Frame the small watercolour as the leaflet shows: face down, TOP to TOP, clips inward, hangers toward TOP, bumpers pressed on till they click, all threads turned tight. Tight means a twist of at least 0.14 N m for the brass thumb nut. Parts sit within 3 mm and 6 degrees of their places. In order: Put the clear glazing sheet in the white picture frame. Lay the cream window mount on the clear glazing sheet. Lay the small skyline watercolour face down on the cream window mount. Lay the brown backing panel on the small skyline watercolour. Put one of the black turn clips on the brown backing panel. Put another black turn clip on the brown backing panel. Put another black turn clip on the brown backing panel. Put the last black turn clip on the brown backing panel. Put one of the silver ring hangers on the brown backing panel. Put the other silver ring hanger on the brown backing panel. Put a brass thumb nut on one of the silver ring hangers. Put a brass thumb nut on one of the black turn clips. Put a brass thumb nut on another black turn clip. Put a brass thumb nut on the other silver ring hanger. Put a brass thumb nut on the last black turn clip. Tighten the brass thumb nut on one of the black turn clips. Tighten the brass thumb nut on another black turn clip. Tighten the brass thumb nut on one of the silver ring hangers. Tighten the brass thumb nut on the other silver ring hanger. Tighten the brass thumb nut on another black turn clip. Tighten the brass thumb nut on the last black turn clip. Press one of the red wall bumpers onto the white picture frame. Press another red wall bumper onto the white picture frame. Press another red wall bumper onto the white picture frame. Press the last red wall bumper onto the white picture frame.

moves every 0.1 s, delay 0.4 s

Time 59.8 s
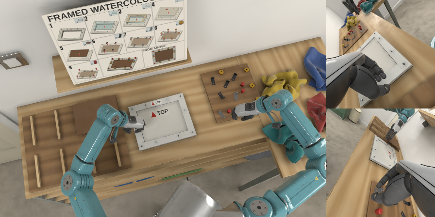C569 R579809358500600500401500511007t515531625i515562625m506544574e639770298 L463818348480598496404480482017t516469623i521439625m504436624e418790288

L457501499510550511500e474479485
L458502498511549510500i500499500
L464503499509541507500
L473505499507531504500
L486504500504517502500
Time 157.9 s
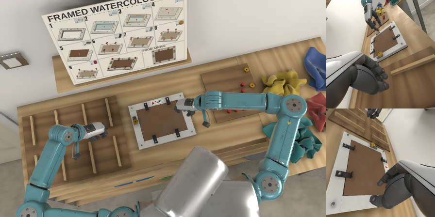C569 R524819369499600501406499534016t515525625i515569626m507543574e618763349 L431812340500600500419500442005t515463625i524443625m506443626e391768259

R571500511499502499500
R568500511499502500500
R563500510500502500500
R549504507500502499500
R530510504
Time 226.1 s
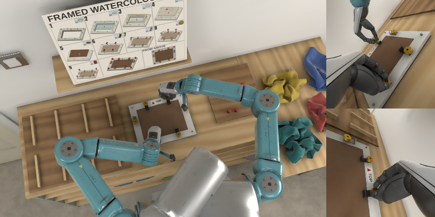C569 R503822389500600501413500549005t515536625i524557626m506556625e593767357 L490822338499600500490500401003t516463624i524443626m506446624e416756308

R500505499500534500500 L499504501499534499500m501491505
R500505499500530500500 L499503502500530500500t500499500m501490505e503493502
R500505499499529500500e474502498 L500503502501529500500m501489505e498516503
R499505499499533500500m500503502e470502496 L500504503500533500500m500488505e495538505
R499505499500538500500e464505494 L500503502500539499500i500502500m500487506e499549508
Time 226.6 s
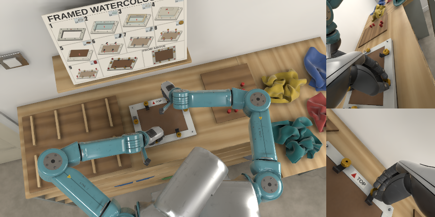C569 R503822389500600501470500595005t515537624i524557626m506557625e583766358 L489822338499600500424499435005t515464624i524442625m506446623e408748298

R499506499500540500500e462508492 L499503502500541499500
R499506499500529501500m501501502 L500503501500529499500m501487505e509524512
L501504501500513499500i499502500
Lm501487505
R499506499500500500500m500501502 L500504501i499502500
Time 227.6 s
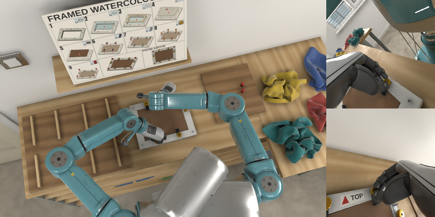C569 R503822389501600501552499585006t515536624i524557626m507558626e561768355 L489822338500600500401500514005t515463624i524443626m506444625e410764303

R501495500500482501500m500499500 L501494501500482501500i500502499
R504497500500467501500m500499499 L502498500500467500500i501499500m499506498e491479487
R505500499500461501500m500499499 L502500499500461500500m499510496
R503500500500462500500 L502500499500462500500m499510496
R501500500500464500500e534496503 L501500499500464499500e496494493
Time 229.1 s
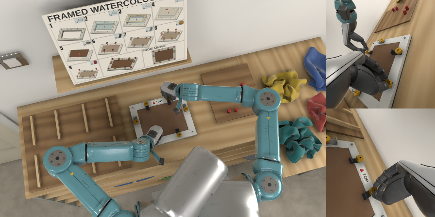C569 R504821389501600500423500564006t515536624i524557626m507557626e594764357 L490820338501600500470500405005t515463624i524443625m507442625e411758304

R500501501500454500500e462528499 L501502501499454501500e545485523
R500504500500451500500 L501503501500451501500
R500507499500464500500 L500505500500465501500e527508512
R499509499 L499509499e511507505
R500507500501513499500 L500507500500513500500e493497497
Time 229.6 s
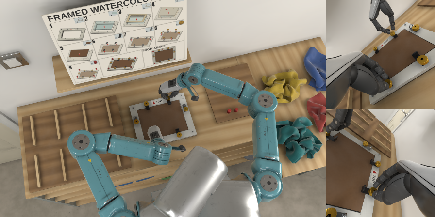C569 R504820390500600500400500496006t515536624i524557626m507557626e590771357 L491820338501600500543500410005t515463624i524443625m507442625e429760318

R501505501501536499500 L501505499500536500500e477490490
R502505501500547499500 L500504499499547500500e467487484
R502505501499547499500 L500504500499547500500t500501500m500498502e462489480
R502505500499544500500 L499503500499544500500e461492476
R501504500500543500500m500502502 L499503499499544500500m500495503
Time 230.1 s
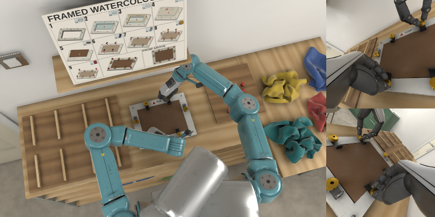C569 R504822389499600500410499457005t515536624i524557626m507556624e578776357 L491822339500600500575501434004t515463624i524443625m506444624e440760323

R501505499500543500500m500503502 L499503499500544500500m500494503e461495469
R501505499500544500500 L499503500500545499500t499502501m501493504
R501505499499545500500 L499503500499546499500m501492504e470492469
R500505499499547500500m500503502 L499504500499547500500m501491504
R500505499500545500500e473501502 L499504500500546500500i500500501m501491505e492480485
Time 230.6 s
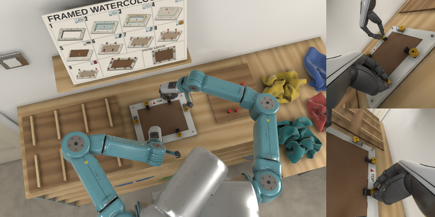C569 R504822389500600500406500535005t515536624i524557626m507556624e594773357 L491823338499600500505500400003t516463624i524443625m506447623e421754312

R500505499500538500500e473500501 L499504500500538499500m501490505e501476493
R500505500500531500500e475501500 L499504500500531499500t499500499m501489505e507478500
R500505500500527500500 L499504501500527500500t500499499m501489505e505491503
R500505499500526500500m500502503 L499504502500526500500m501489505e498512503
R500505499499529500500 L500504502500529500500m501488505e492537504
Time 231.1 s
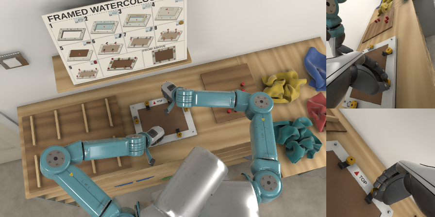C569 R504822389500600500460500592006t515536624i524557626m506557625e587772357 L490823338499600500431499428005t515465625i524443625m506446623e410747299

R499505500499535500500 L500504502500536500500e492553506
R499506500500540500500 L499504502500541499500i499499499m501488505e499555510
R499504499500533500500e469499493 L500501501499534499500e506537511
R499499499500517500500e484492497 L500497501500518499500m501489505
R500496499500496501500 L501495501500496500500i500501499
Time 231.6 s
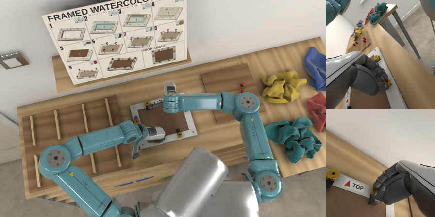C569 R504822389500600500512500599006t515536624i524557626m506557626e574773357 L490822338499600500404499471005t515464624i524443626m506445624e410747300

R500496500501475501500 L500496500500474500500i501501500
R501497501501461501500m500500499e537492508 L500497500501461500500m499506497e488479483
R501498500500459500500m500499498 L500499499500459500500m499509496
R501499500500461500500m500498498 L500499499500462500500m499508496
R500500500500463501500m500499499 L500500499500463500500e497497495
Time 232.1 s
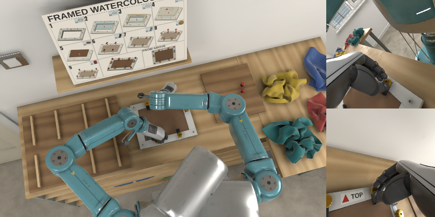C569 R504821389500600499549500587007t515536624i524557626m506559627e564771355 L490821339500600500401500510010t515464624i523442625m507434629e410762303

R500500500500462501500 L501500499500461499500
R500500500500459500500 L501500500500458499500m500501500
R501501501500456500500 L501500501500456500500
R501500501499456501500e523493498 L501500501501456500500
R501500501499458501500e514483499 L501500501501457500500
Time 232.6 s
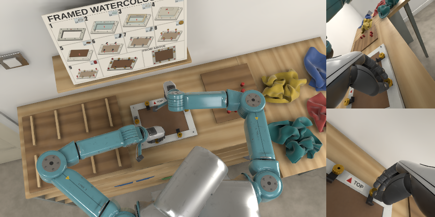C569 R504820389500600500481500598006t515536624i524557626m506557625e582769358 L490821338499600500417499445006t515464624i524443625m506442625e406754297

R500499501500460501500 L501500501501458500500e531503532
R500499502500460501500 L500500501500459500500
R500500502500460500500 L500500501500459501500
R500500501500459500500 L501501500499459501500e540497527
R500501501500456500500 L501502499499457501500e543488525
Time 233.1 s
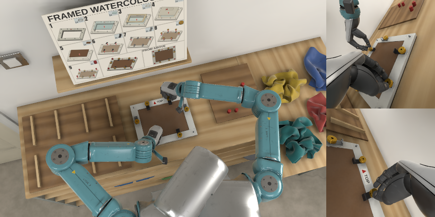C569 R504821389501600500418501557006t515536624i524557626m506557625e594766357 L490820338500600500479500402006t515464624i524443625m506443625e413760305

R500502501500452500500 L500502500500453501500
R499505500500457500500 L500504500500457501500e533510515
R499508499500475500500 L500508500499475500500
R500508499501500500500 L501508500500500500500
R501506500501526499500e531500502 L500506499500526500500
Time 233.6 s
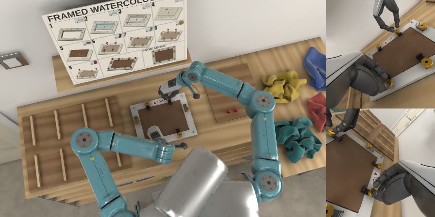C569 R505820389500600500401500487006t515536624i524557626m506557625e588771358 L491820338501600500552500414006t515464624i524443625m506443625e432759320

R501505501500543499500e545491502 L500504499499543500500m500499501
R502504500500546499500t501501500e541485501 L500504499499547500500t500497499i499502499m500500501
R502504500500543500500e530482499 L500504499500544500500t500493498i499504499m500501500
R501504499500540500500t501501501m500501502e518480499 L499504499500541500500t500492498
R501504499499539501500t501502501e509477499 L499503499499539500500
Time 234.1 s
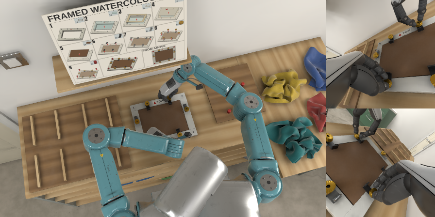C569 R504822389500600500407500464006t514536624i524557626m506556624e581773357 L491822338500600501571500429005t515463624i524443625m506444624e438761322

R501505499499538500500e500480500 L499503499499538500500t500494498
R501505499499537500500t502502500m501502502e495486500 L499504499499538500500t500497499i499502499m500499500
R501505498500539500500 L499504499499540500500t500499499
R500505498500542500500t502501499 L498504499499543501500i500501500m500498501e482488477
R500506498500544500500m500502501 L498504499500545500500i500502500e490482483
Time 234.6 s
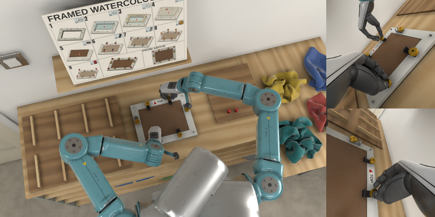C569 R504822389500600501408500539006t514536625i524557626m506556625e594763357 L491823338500600500502500400001t516461624i524444625m506446624e420755311

R499506498500540500500 L498504499500540500500t500496499i500503499m500500501
R500505499499533500500 L498504500500533500500t501495499i499504499m500501500
R500505499499528500500e476502499 L498504501500529500500
R500505499500527500500e475501498 L498504501500527500500i499503499e500508503
R499505499500530500500t500502499e473503497 L499504502500529500500t500497499m500499500e492534502
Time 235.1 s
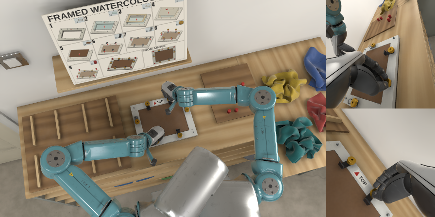C569 R504822389500600501457499590006t515536625i524557626m507557625e586759358 L491823338499600500434500425001t515461623i524443625m506445624e409749300

R499505499499535500500e468507495 L499504502500536500500t500498499i500502499e493550506
R499505499499540500500e463509493 L499503501500541500500t500499500i500501500m500498501e502549511
R499506498500534500500t499500500e468509493 L498503501500535499500
R499506498500518500500t499499501m499501502 L499503501500519499500t500497499i500502499
Rm499500502 Lm500500501
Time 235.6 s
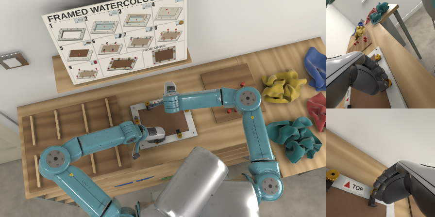C569 R504822389500600501511499599006t516536624i524557626m507558625e573759357 L491823338500600500405500470001t516461623i523443625m506446624e409749300

R499505498500501501500 Lt500498500
L499503501501501500500
hold
Lt499499499i499502500
R499503499m501500501 L499500501t499500500i500501501m500498501
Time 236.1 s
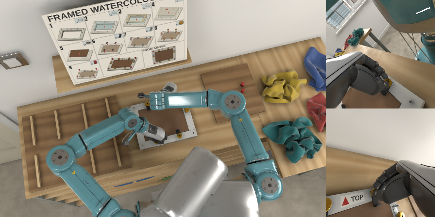C569 R504822389501600500553499585006t515537625i524557626m506558625e561762355 L490823338501600499401501514001t516461623i524443625m506445624e411762304

R499498499 L499495501500500501500t499501500i500501500
R500494499500492501500m501499500 L499492501500493501500
R502495499500477501500m500499499 L500494499501478500500t500502501i500499500m501499501e491485488
R504498498500466500500 L501499498501466500500e489478484
R504500498500475500500 L501500498500474500500m500499500
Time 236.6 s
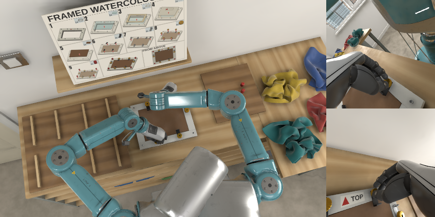C569 R504822389501600500553499585006t515537625i524557626m506558626e561762355 L490822338500600500401500515002t515461624i524444626m506445625e411762304

R502500499500490501500
L500500500500498499500
R499501500500500500500 L500500500
L500500500500500500500
hold
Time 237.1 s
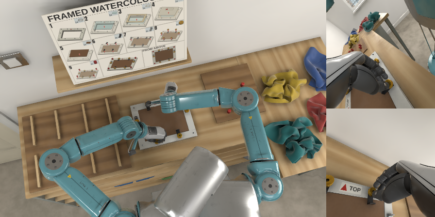C569 R505820388500600500519500598005t515537625i524557626m507557626e572759357 L490820338499600500402499478005t515463625i524443625m506443625e408755299

R500500500
R500500500500498500500 L500500500500498500500
R500500500500496500500 L500500499500496500500
R501501500500487500500 L500501499500487500500
R501501500500475500500 L500501500500475500500
R501500500500468501500 L501500499500468500500e496502495
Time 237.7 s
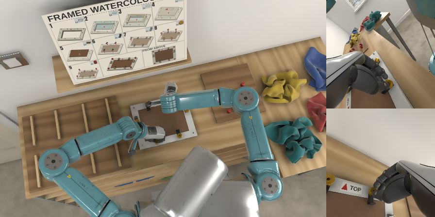C569 R505820388500600500518500598005t515537625i524557626m507557626e573759357 L490820338500600500402500478005t515463625i524443625m506443625e407755299

R501500500500465501500 L501500499500465500500e496515498
R500500500500462500500e531498499 L500501500500461500500
R501500500499458500500 L500500501500458500500
R501500500499458500500e524495497 L501499500501457499500
R501501501500460501500 L501500500501459500500
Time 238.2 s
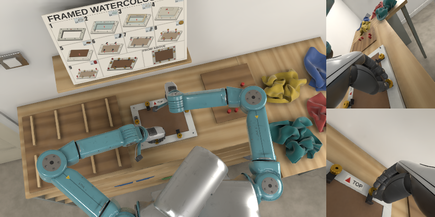C569 R505820388500600500486500599005t515537625i524557626m507557626e581759358 L490821338499600500414499449005t515463625i524443625m506443625e406753297

R500500502500462501500 L501500501500461500500
R501500502500462501500 L501500501500462500500
R500499501500462500500 L501501500500462500500e534504529
R499500501500462500500e492526502 L501501500499462501500
R499500500500461500500e484536501 L501501500499461501500e540492526
